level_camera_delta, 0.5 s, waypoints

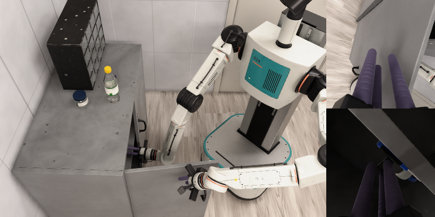R -228 1447 901, -98 7 21, 7 100 -1, 21. L 80 1173 564, -47 82 33, -53 -56 63, 29. Camera 1930, 0 76 65, 100 1 0

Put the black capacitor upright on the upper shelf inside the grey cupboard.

R501510500500500500479 L500500500
